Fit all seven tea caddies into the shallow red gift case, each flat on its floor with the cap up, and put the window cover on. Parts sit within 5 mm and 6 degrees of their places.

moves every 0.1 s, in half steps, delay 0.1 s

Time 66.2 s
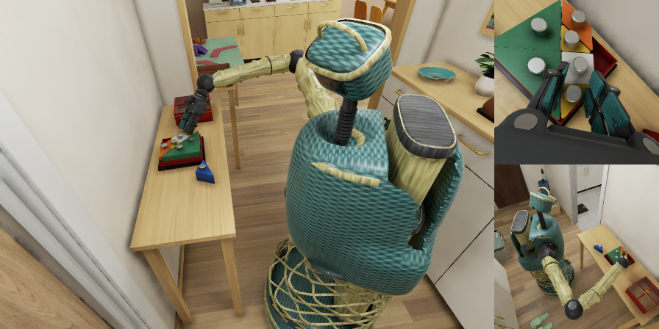C540 R418666520452577459435500576035e558619587

R519448456501506499500
R529460433501508499500
R538476416500510497521
R542490409499512499500
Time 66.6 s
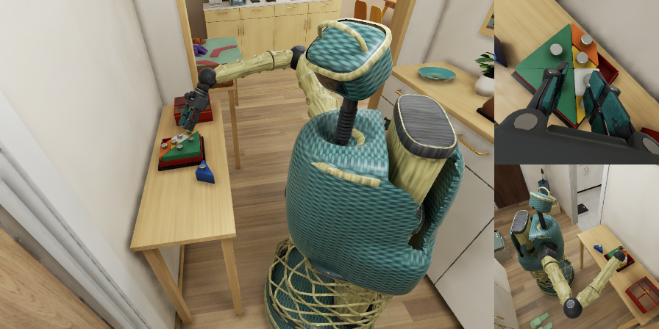C540 R425657505450578463441500580047e559613586

R541496407500512500500e489476491
R541498407501510499500
R541500407500510497500
R541500407500510497500
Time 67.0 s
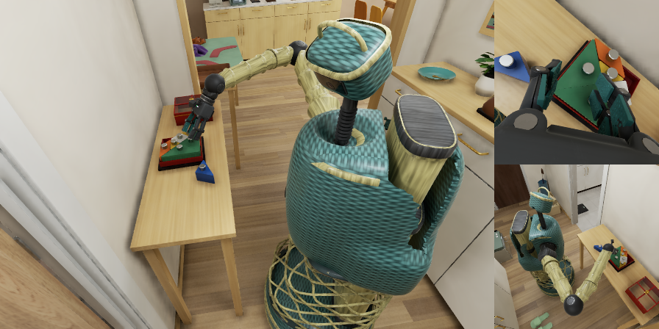C540 R433657487448579467447500585056e555606583

R541500407501510499500
R541504410501510499500
R539508414499510499500
R534516425499510499500
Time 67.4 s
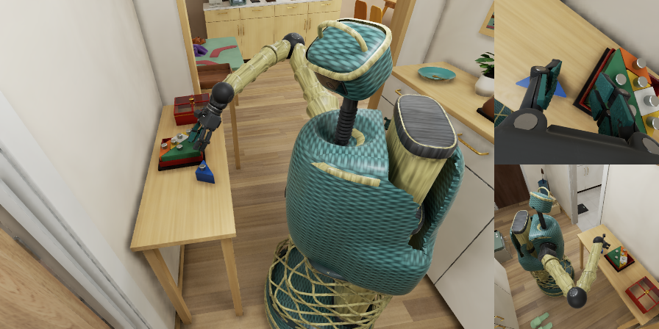C540 R442658466445579472455500589056e547595578

R528520440500508500500e456474475
R519524459
R510524479499502499500
R503514492
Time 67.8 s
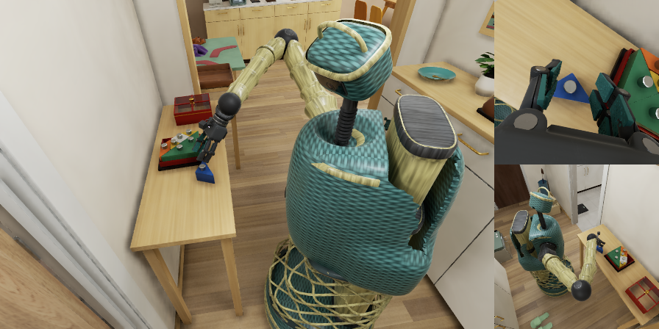C540 R446663459445579475458500591056e540592574

hold
hold
R500500500
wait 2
R490512496
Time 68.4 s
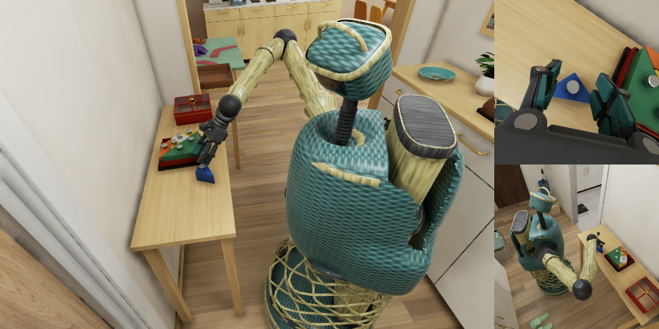C540 R446663458445579474458500591056e539592574

R483526491
R482538490
R487542493
R494534497
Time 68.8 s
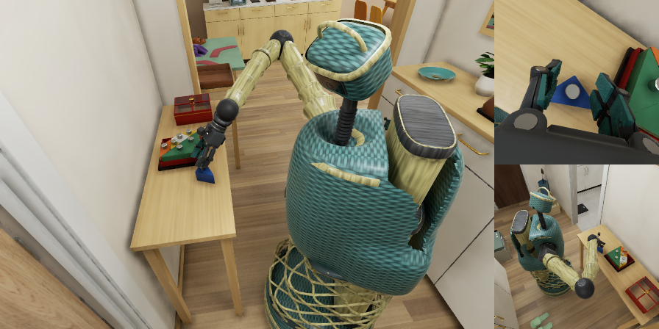C540 R443670457445580474458500591056e533593572

R497522500500500500460
R499512499
hold
hold
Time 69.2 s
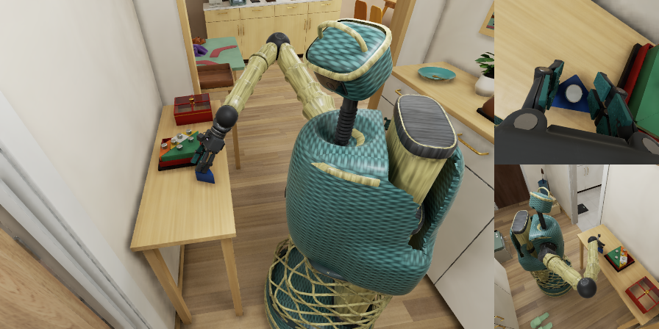C540 R442674457445580474458500591028e531595572

hold
hold
R500500500
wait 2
R500480500
R499456501
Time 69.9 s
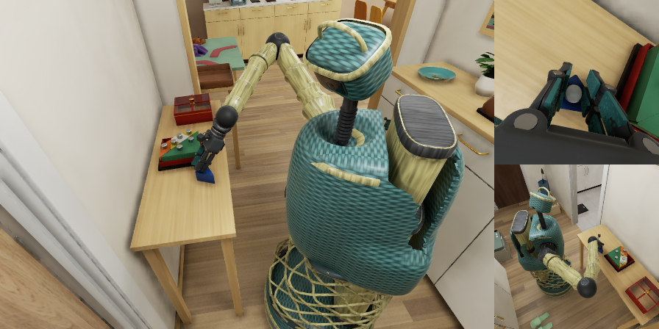C540 R442673457445580474458500591026e532594572

R494428506501504501500e526470495
R486410514500508500500e531468495
R473406529500516500500e531468495
R460414545500524500500
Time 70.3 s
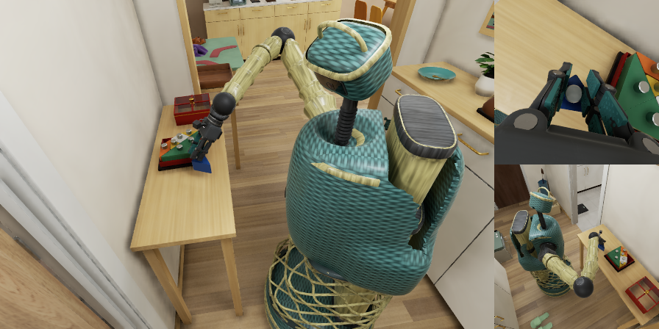C540 R439655461444580478464500593026e538588571

R450436557500530500500
R441460566501536501500
R437480570501538501500
R435492571500538500500
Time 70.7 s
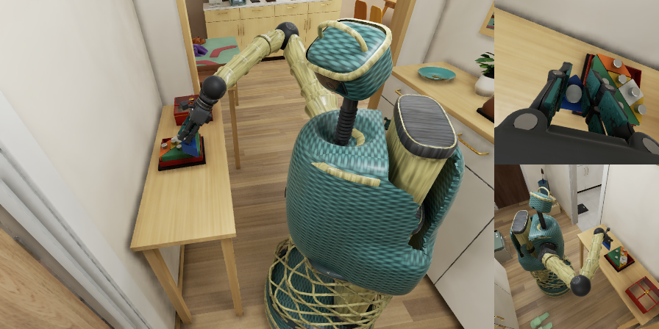C540 R427645474440580492488500599026e540583569

R435498571500540500500
R435502571503540500500e471492484
R437500570503538500500
R437502570501538501500
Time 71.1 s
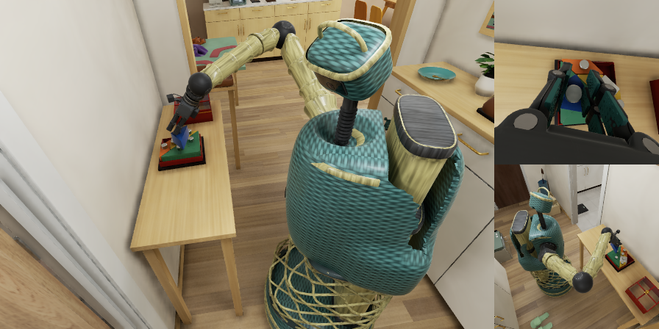C540 R413645490441580509516500599026e534582566

R437500573501540501500
R437502573501540501500
R437508570501538501500
R438516568501538501500
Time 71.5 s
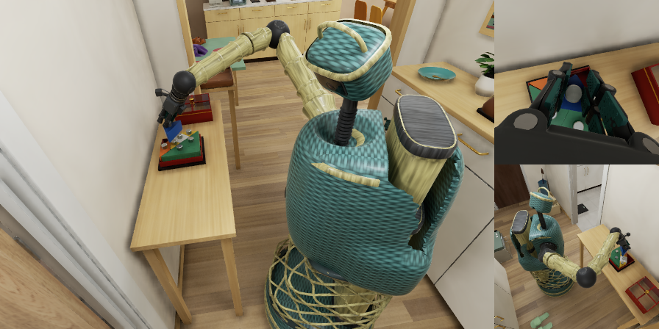C540 R400646505445580526543500590026e527580562

R445528561501534501500
R457538548501526501500
R474540531503516500500
R488534514501508499500
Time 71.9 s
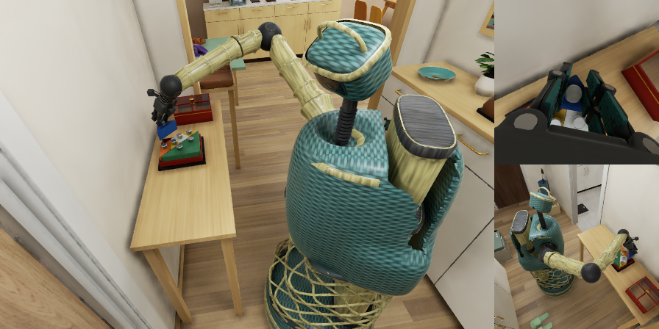C540 R390653516451580536560500580026e518581558

R497520503
hold
hold
hold
R500508500
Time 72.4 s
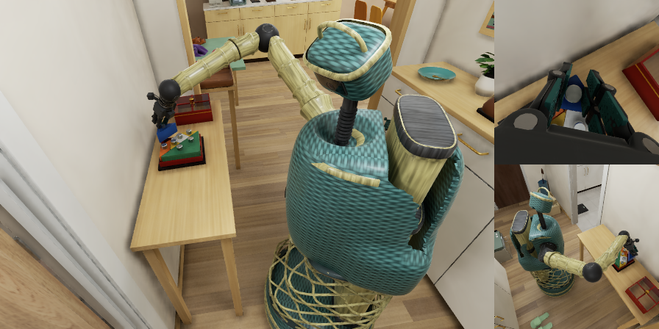C540 R390655517452580537561500580026e517582558

R500516500499500501500
R501522499
R503522497
R504522496
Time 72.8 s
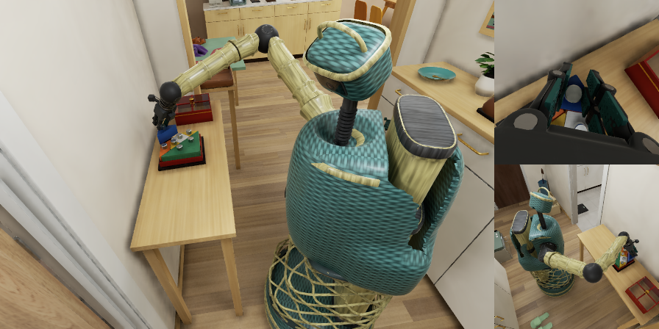C540 R390660517452580536561500580026e517583559

R504522496
R503522497e494514506
R503520497
R501522499
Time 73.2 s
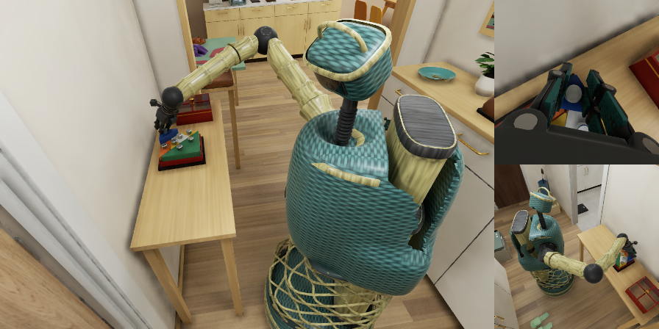C540 R391664516452580536561500580026e516586560

R501522499
R500520497
R501516499
R501512499
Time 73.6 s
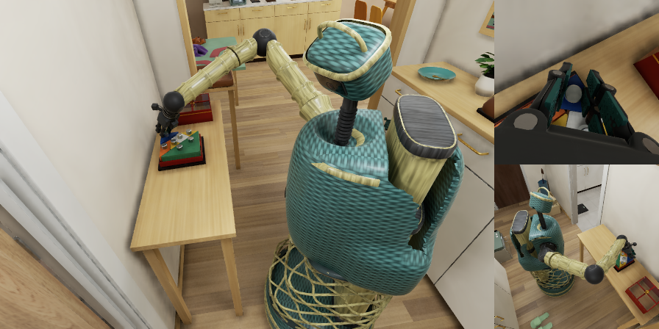C540 R391669516452580536561500580026e514587560

R501510499
hold
hold
R501502499500500500510
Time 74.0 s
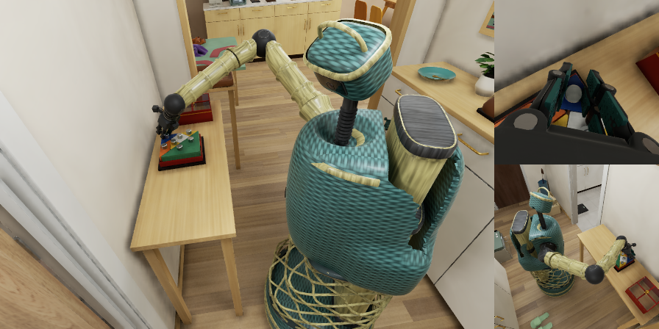C540 R391670516451579537560500580026e514587560

R501502499499500499509
R500500500
R500494500
R500480500
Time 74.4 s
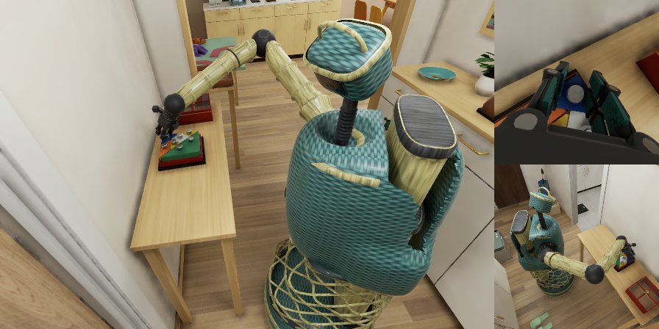C540 R391670516452580536560500580035e514587560

R500462503
R507446521501500501500
R512440544501498501500
R520452570500496500500
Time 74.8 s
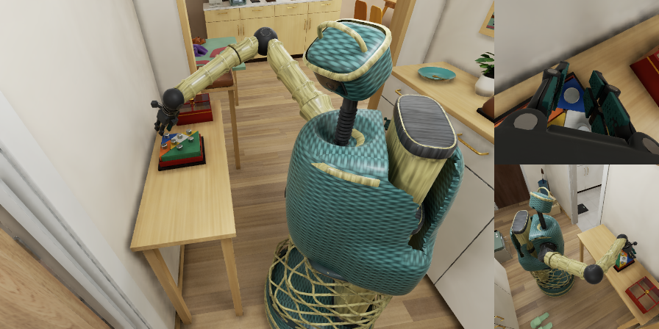C540 R392662519452579537560500580035e520585562

R524468588500494500521
R524482597501494501500
R526488598501494501500
R527494597501494501500
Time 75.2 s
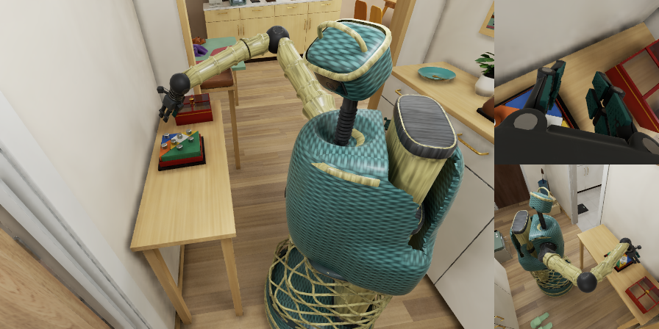C540 R397655538450579535557500582056e535589571

R527494597501494501500e565538540
R527498597501494501500e562540538
R527500597501494501500e559538532
R527500597501496501500e558538528
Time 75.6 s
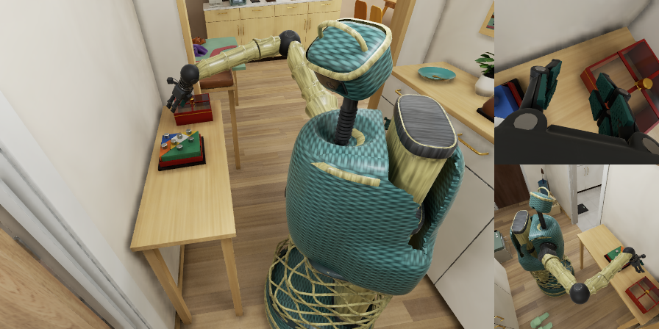C540 R403655559447579533553500585056e549597579

R527500597501496501500
R526500595500494500500
R524500594500494500500
R522500582501496501500
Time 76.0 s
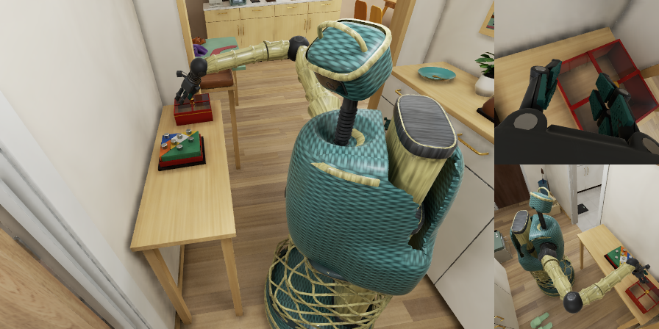C540 R409655580446578530549500587056e560605584

R519502568501496501500
R515502550
R509502533503498500500
R504500516
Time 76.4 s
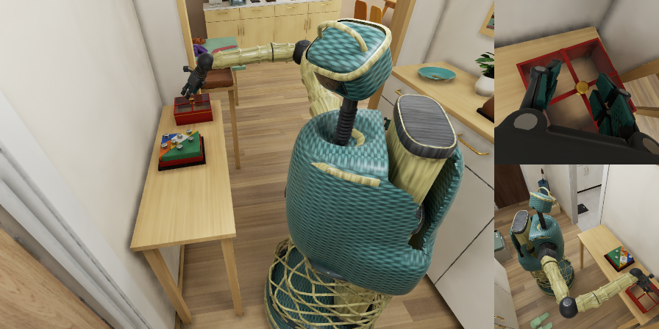C540 R412656594444578529547500588056e565609585

R501500504500500500500
hold
hold
R493510507
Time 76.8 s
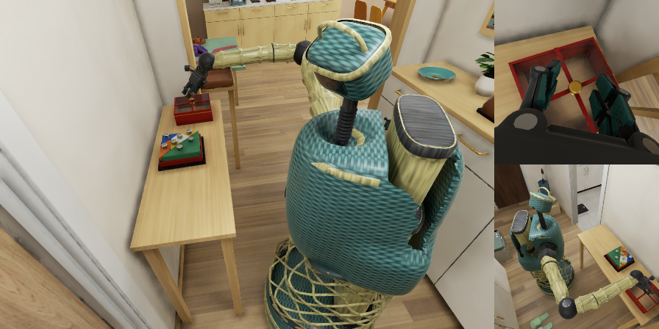C540 R413656596444578529546500589056e565609585

R486524514
R484538515
R490542513
R496532504
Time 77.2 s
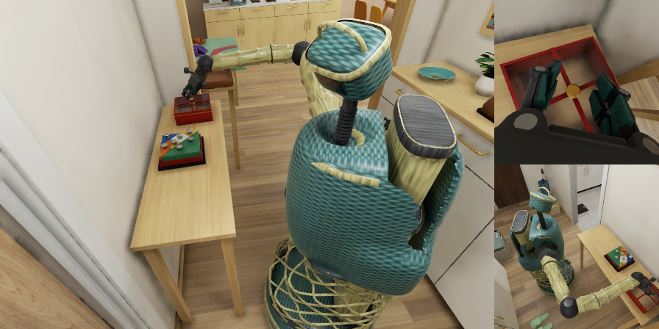C540 R410663599445578529546500589056e563610586

R497520500501500501460
R499510499
R500504497
R501500499
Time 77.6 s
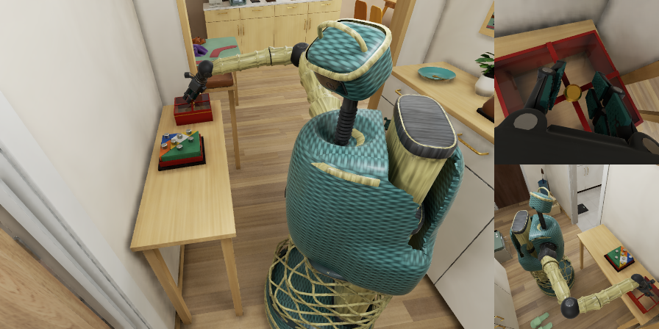C540 R410666599444577529546500589025e562611586

hold
hold
R501480496
R500456492
R500428477
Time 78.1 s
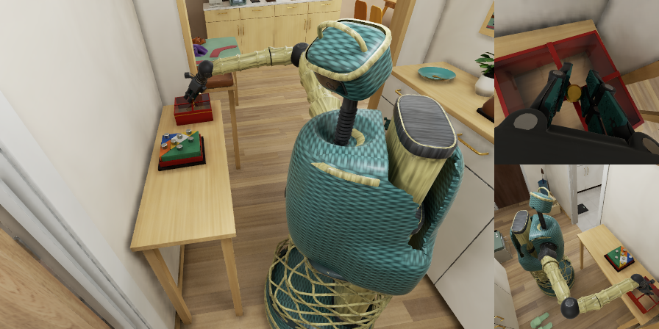C540 R410663599444578529546500589025e563610585

R501410460
R499412436
R500426417
R501448404e489472489
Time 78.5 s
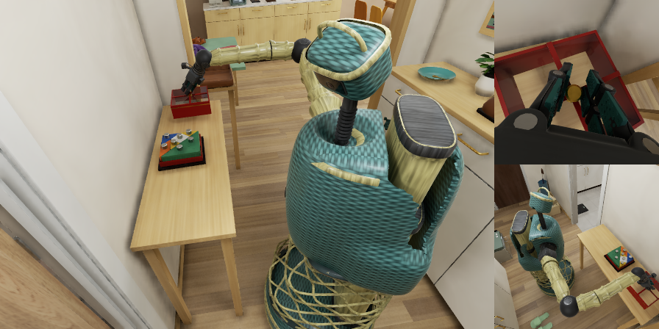C540 R410646587444578530547500588025e562603583

R501462398e483474488
R501476393
R502484390
R500490388
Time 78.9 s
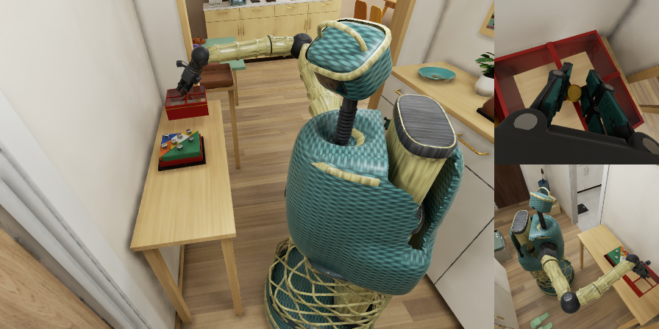C540 R410641567444577530547500588025e558597580

R500494388
R500496388
R502496390
R502496390
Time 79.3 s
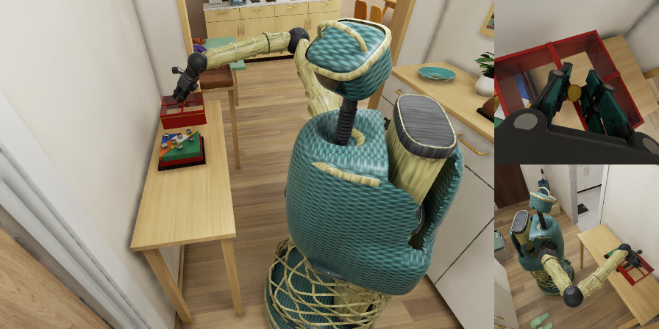C540 R410640544444577530547500588025e551589575

R502498390e455468471
R501498393
R501500395
R501500404
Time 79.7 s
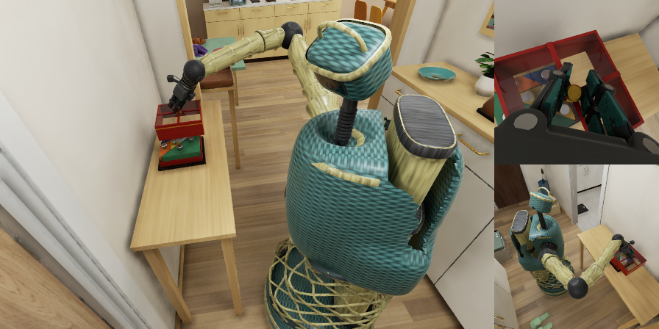C540 R410641521444577530547500588025e541581568

R501500418
R501502441
R501504460499500499500
R500502480
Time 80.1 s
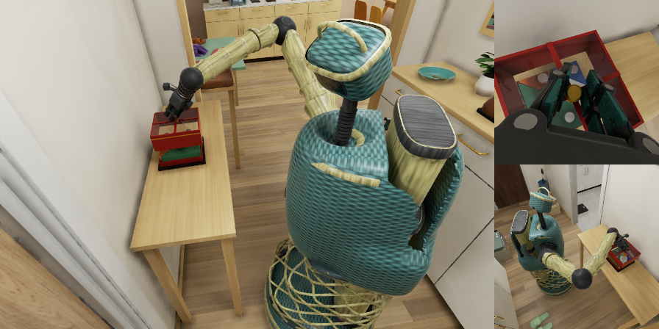C540 R410641505444577530547500588025e534576563

R502498493
R501496499
hold
hold
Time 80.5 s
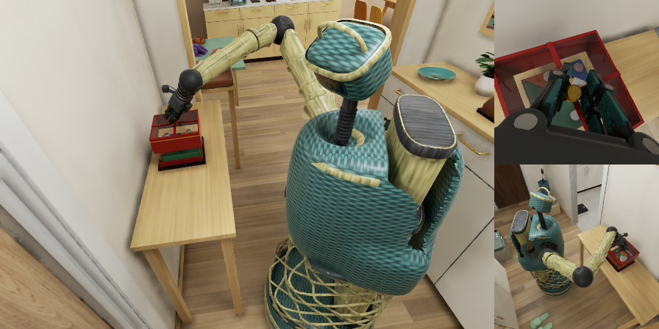C540 R410642503444578529547500588025e534576562

R500508497
R500520497
R500532497
R500540497
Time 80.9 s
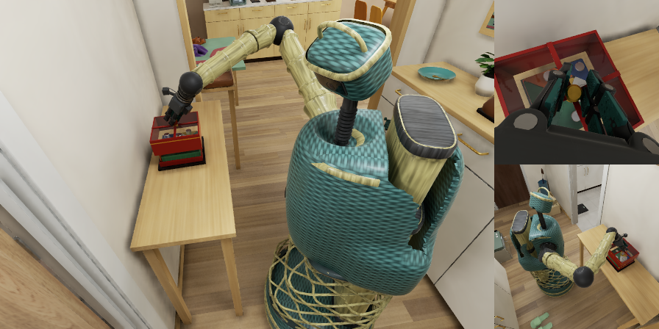C540 R410646503444578529547500588025e532577562

R500546497
R500548497
R501540499500500500500
R501532499e487518507
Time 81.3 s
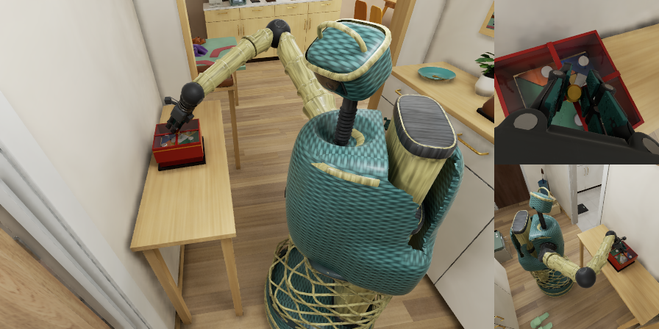C540 R410656503444578530547500588025e529580563

R501524499
R501520499
R501514499
R501508499
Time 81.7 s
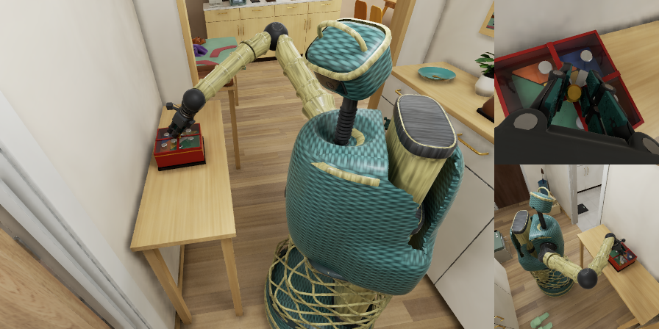C540 R410662503444578530547500588025e527582564

R501504499
hold
hold
R500500500500500500531
R500498500
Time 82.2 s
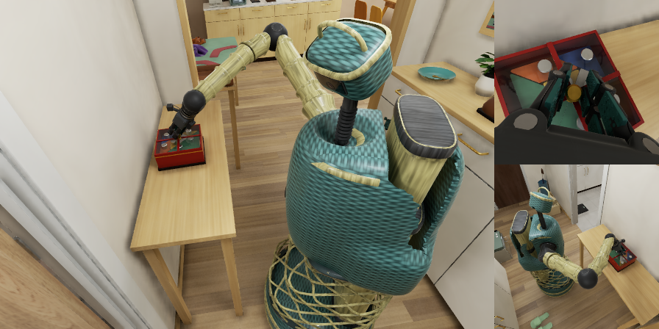C540 R410662503444578530547500588026e527583564

hold
R501494499
R501478499
R504460496
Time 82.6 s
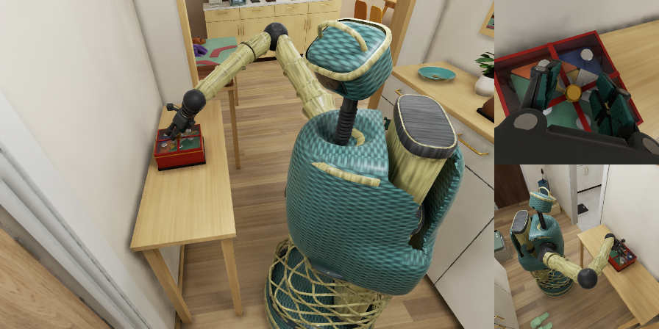C540 R410660503444578529547500588056e528582564

R516440490
R531428483
R547424474
R558432468
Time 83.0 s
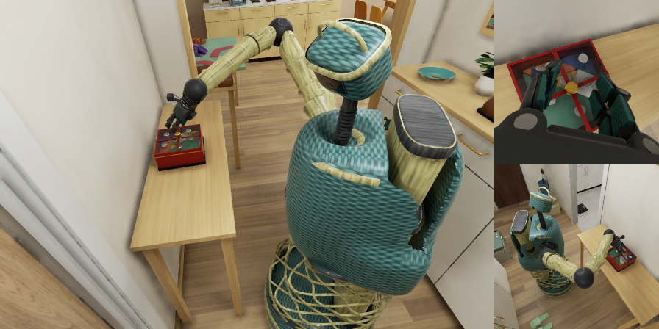C540 R416646500444577529547500588056e535576563

R560450467
R556464471
R544478477
R530488482
